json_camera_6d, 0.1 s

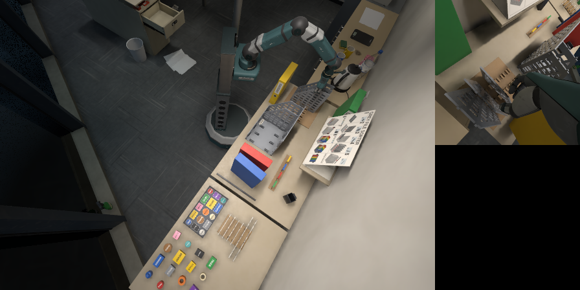R 769 -452 1499, 28 -19 94, -42 86 30, 15, tips 16 44 123, 23 73 99, 4 75 105. Base. Camera 2286, 3 -36 -93
{"arm": {"position": [0.769, -0.452, 1.499], "rotation": [0.864, 0.478, -0.157, -0.421, 0.857, 0.298], "gripper": 0.015, "thumb": [0.016, 0.044, 0.123], "index": [0.023, 0.073, 0.099], "middle": [0.004, 0.075, 0.105]}, "base": [0.000, 0.000, 0.000]}

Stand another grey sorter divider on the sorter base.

{"arm": {"position": [0.769, -0.445, 1.517], "rotation": [0.864, 0.479, -0.157, -0.421, 0.857, 0.298], "gripper": 0.015, "thumb": [0.016, 0.043, 0.123], "index": [0.023, 0.073, 0.099], "middle": [0.004, 0.075, 0.105]}, "base": [0.000, 0.000, 0.000]}
